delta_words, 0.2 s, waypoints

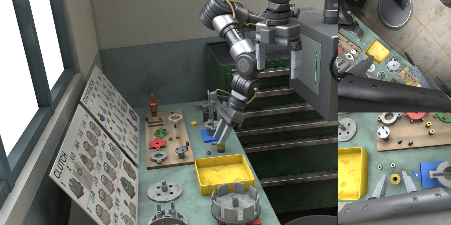R 112 637 1246, -48 87 -12, -23 0 97, 40. L 253 329 1013, 0 100 0, 53 0 -85, 110. Base. Camera 1490, -4 39 92, 99 10 0

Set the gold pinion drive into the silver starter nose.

R right 1 down 9 tipaway 0 L right 0 B500500500
